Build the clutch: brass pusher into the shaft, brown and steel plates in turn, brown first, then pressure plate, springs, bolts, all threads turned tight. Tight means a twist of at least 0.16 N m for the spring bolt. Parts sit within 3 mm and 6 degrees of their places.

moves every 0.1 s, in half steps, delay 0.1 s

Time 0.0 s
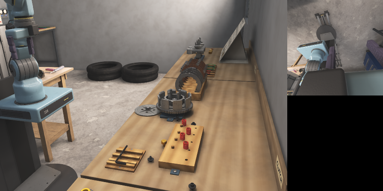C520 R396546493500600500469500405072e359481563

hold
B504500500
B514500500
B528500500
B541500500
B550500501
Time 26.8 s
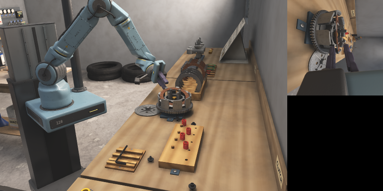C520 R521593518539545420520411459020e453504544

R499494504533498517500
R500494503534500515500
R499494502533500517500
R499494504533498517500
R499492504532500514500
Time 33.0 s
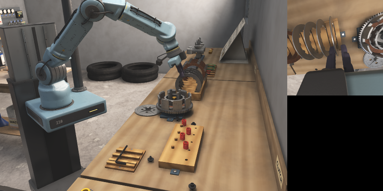C520 R542587540536592488469500405014e452508528

R500500500
hold
hold
hold
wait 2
R500486500
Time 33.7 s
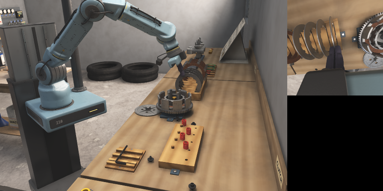C520 R542587540536592488469500405001e452508528

R500468500e490494497
R500442497497500500500e483486503
R496426495493498500500e479478512
R491440488482496501500
R485464479471492506500
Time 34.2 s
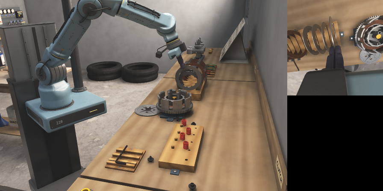C520 R542574539536592485470496405001e447504531

R485476477465490507500
R483478475466490505500
R482480477466490505500
R481482476464490505500
R481482476464490505500
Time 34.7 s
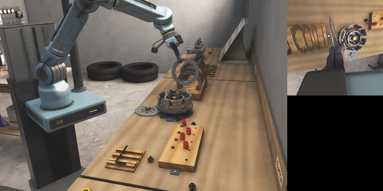C520 R537568533533585459480464409001e444499539

R479484475466490505500
R480490473466490505500
R480494473465492507500
R479500475465492507500
R479506475465490504500
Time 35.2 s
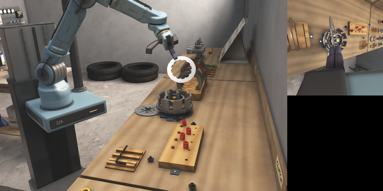C520 R532565525534570437490436424001e442496545

R480514473465490504500
R482520477465490507500
R484528478465490507500
R484534481466490505500
R486540482466492505500
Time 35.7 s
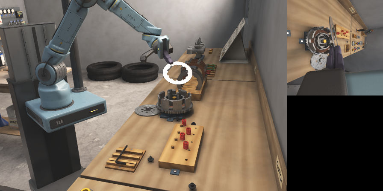C520 R526570518538547420500414449001e444497549

R487544483465492507500e538526509
R487542483466490505500
R487540483470492503500
R492528491478494503500
R495518496486496502500
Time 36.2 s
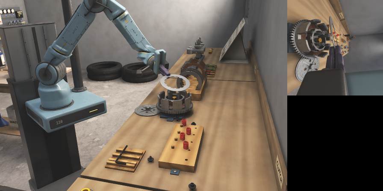C520 R523581514543524413508403477001e454504552

R497508498494498501500
hold
hold
hold
R500508500
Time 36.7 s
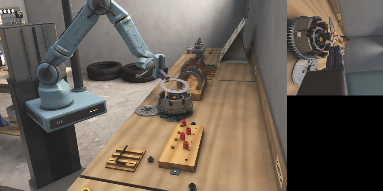C520 R523583514544521413509402481001e455505553

R501518498
R501530498497500500500
R501536498
R500534500
R500526500
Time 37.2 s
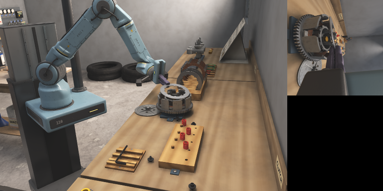C520 R523590513544520412509402482001e460510553

R500518500
R501516498
R500508500
hold
hold
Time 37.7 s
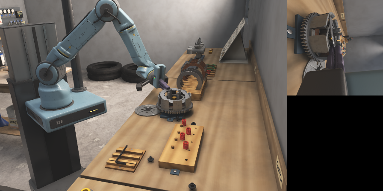C520 R523594513544520412509402482001e462512553

hold
R500500500500500500510
R500500500500500500508
hold
hold
R496498505502500501506
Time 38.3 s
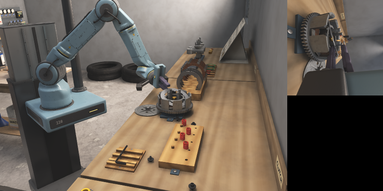C520 R523594513544520412509402482014e462512553

R491498516
R491498518508502503500
R496498512518502509500
R498496503527500515500
R498494503531500515500
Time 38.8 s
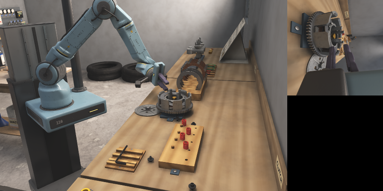C520 R521593516541534416515406470020e458508551

R496494505533500517500
R498496503533500517500
R499494504534498515500
R498494506534500515500
R496494505533500517500
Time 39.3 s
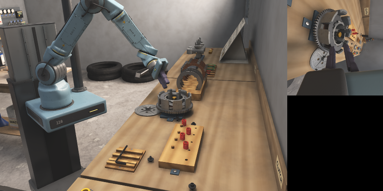C520 R521592518534564431528423443020e448501542

R498494506531500515500
R498492506531500515500
R498494506529500514500
R498496503524500511500
R499496502517500507500
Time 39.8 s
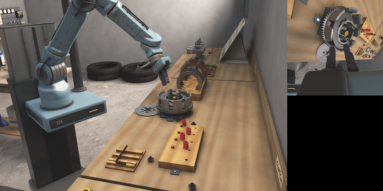C520 R520590519524584452538446425020e443499534

R499496502509500504500
hold
hold
hold
R501512498
R500524497
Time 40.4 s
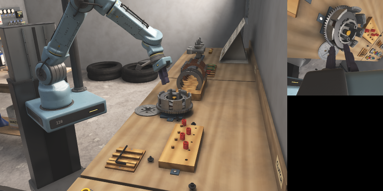C520 R520590520523586455539450423020e443500532

R500540497
R500550497
R501542498
R500526500
R497502500
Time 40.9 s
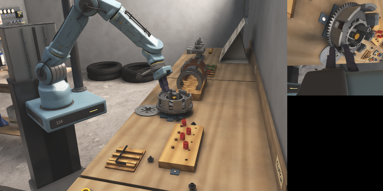C520 R520600519523586455539450423020e448504531

R499484502
R499462502
R499450502
R500458500
R502472501
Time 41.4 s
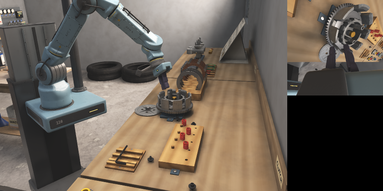C520 R520593519523586455539450423020e443500532

hold
R500496500
hold
hold
R504494508503502500500
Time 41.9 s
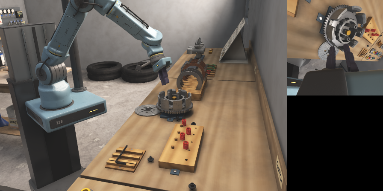C520 R520590519522586455539450423020e443499533

R510488520507506498500
R518478536510514493500e502502501
R526470552516520489500
R532466561518522489500
R535464568521524488494
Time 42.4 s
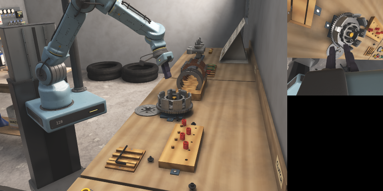C520 R525584530523590462524457413020e444500534

R537468572521524488500
R537474572521524488500
R538482573520524487500
R538486573521524485500
R539488576522524487500
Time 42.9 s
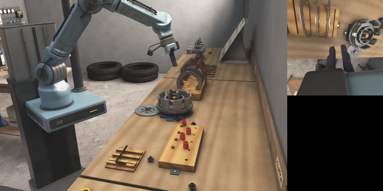C520 R536577550527593475498474403014e449502540

R540490577521524488500
R544494582520524487500
R546498586520524487500e537526530
R544504582517520490500e539530531
R539508571513516492500e534530535
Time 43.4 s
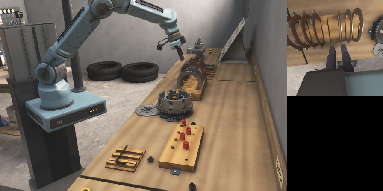C520 R548576573533593485474494404014e458509549

R530508554510510493500
R518506533506506495500
R508502513
hold
hold
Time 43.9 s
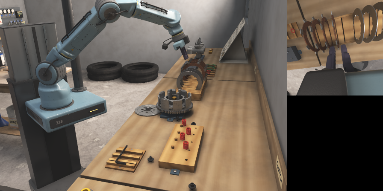C520 R552577582536592488469500405014e462512553

hold
R504510498
R507520498
R512530494
R512532494
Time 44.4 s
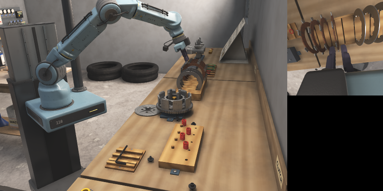C520 R554581581536592488469500405014e464514553

R510528493
R506520495
R502510497
hold
hold
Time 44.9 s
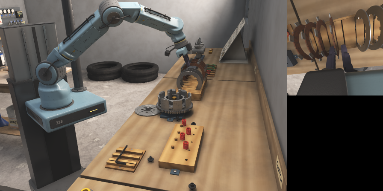C520 R555585579536592488469500405014e466516553

R500498500500500500486
hold
hold
hold
hold
hold
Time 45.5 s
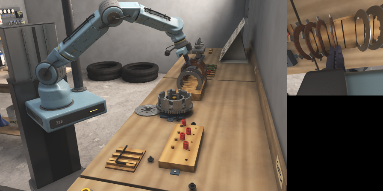C520 R555585579536592488469500405003e466516553

R500486500
R500468500
R500442500498500499500
R498420496494498501500
R493410485483496503500
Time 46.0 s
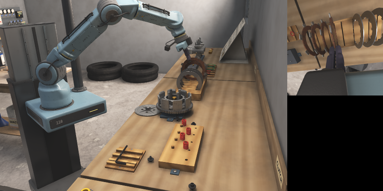C520 R555573579536592487469498405003e463513554

R489412474472492504500
R487416470466490505500
R485418467465490507500
R481428459465490507500
R477440451464490505500e476478505
